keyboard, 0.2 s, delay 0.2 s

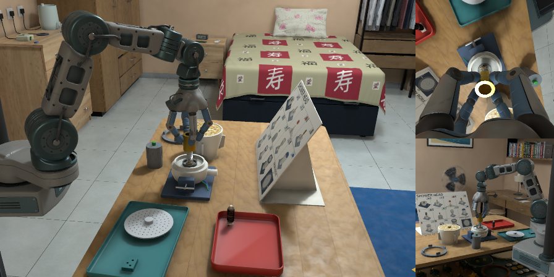R -50 509 1132, 0 100 1, -26 -1 97, 35, tips 0 -26 157, 26 0 157, 0 28 157, -27 0 157. Base. Camera 675, 0 41 91, 100 -1 0

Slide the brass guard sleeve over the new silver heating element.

> f9 x15
